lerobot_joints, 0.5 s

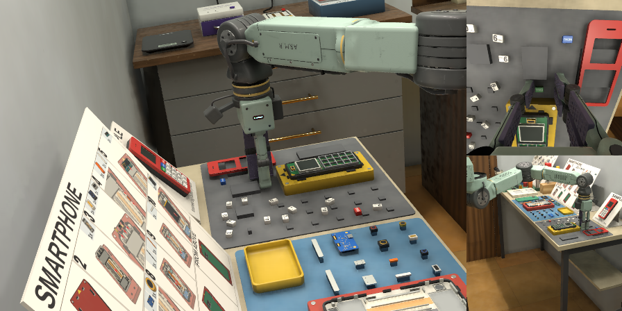R joints -37 100 92 90 80 88 -58, 777 -78 784, 1 0 -100, 10 -100 0, 33. Torso joints 559. Base. Camera 801 934 1259, 2 -92 -39, -99 4 -14
{"j1.pos": -37.3, "j2.pos": 100.0, "j3.pos": 92.3, "j4.pos": 90.3, "j5.pos": 80.3, "j6.pos": 87.6, "j7.pos": -58.3, "grip.pos": 28, "t1.pos": 558.7, "forward.pos": 0.0, "left.pos": 0.0, "turn_left.pos": 0.0}

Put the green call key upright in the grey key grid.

{"j1.pos": -37.3, "j2.pos": 100.0, "j3.pos": 92.3, "j4.pos": 90.3, "j5.pos": 80.3, "j6.pos": 87.6, "j7.pos": -58.3, "grip.pos": 10, "t1.pos": 558.7, "forward.pos": -0.1, "left.pos": 0.0, "turn_left.pos": 0.0}
